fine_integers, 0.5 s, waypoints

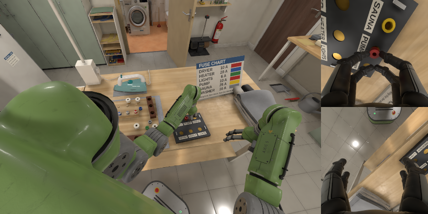R 511 -137 158, 0 0 -100, 0 100 0, 126, tips 18 -74 147, 18 74 147, -18 74 147, -18 -74 147. L 584 177 41, 14 -5 -99, 31 95 0, 19, tips 18 17 147, 18 -18 146, -18 -8 143, -18 7 143. Base. Head 37 53. Camera 93 46 764, 48 37 -80, 60 -80 0
51080,-13733,15810,1,-31403,4,12610,1842,-7383,14668,1842,7364,14674,-1842,7364,14674,-1842,-7365,14673,58417,17741,4126,4631,29597,-380,1876,1848,1686,14674,1842,-1789,14631,-1842,-826,14312,-1842,698,14301,0,0,0,6481,9199

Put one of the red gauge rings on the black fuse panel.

51115,-13772,15782,0,-31390,-12,12610,1842,-7381,14669,1842,7362,14675,-1842,7362,14675,-1842,-7362,14674,58471,17796,3950,4655,29586,-369,373,1848,1084,14465,1842,-856,14347,-1842,-991,14438,-1842,863,14427,2,-8,0,6469,9199
